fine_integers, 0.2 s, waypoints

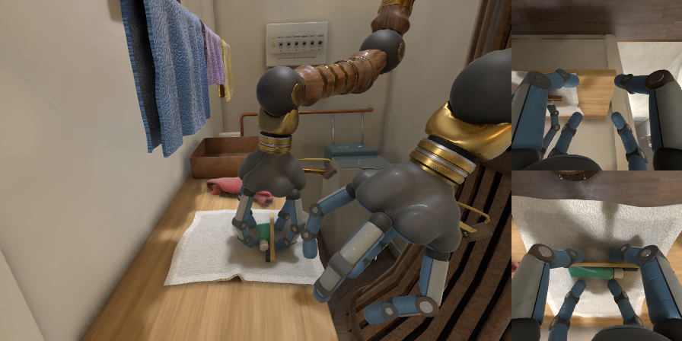R 530 174 885, 11 0 -99, 70 71 7, 66, tips 0 -43 179, 43 0 179, 0 43 179, -43 0 179. L 427 350 928, 50 0 -87, -62 70 -36, 87, tips 0 54 179, 53 0 179, 0 -53 179, -53 0 179. Base. Camera 534 632 1202, 3 -93 -36, -100 -2 -3
53027,17396,88525,11664,28104,594,6632,0,-4288,17863,4253,-27,17871,-1,4304,17901,-4314,8,17854,42737,35007,92819,-10220,24405,-2739,8741,0,5366,17895,5342,-5,17910,-8,-5335,17902,-5331,10,17914,0,0,0

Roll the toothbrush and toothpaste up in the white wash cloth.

52949,17351,88636,11665,28104,594,6914,0,-4488,17863,4553,-27,17871,-1,4504,17901,-4513,8,17854,42746,35033,92827,-10228,24415,-2749,8764,0,5345,17892,5348,-5,17906,-9,-5266,17895,-5261,10,17907,20,1,-2
